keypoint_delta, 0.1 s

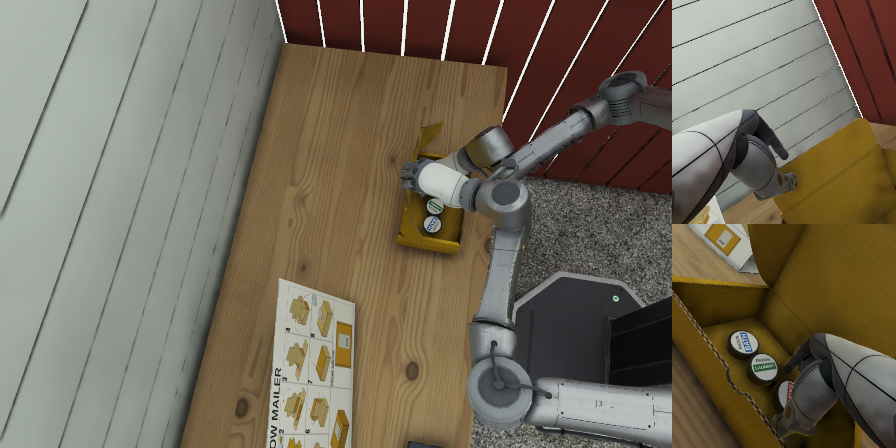R 176 1370 567, -1 100 0, -99 -1 -13, 47, tips 11 6 134, 16 92 136, 7 47 76, -11 44 68. L 92 1084 483, -38 87 33, 83 47 -30, 12, tips 15 -30 134, 16 -70 135, 7 -46 80, -11 -43 71. Base. Camera 1388, -7 94 33, 100 7 0

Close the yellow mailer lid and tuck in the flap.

R502513501486501497516501501t500505501i500498500m500500500r500500500 L499513501496498501504503498t500499500i499502500m500499501r500500501 B500500500
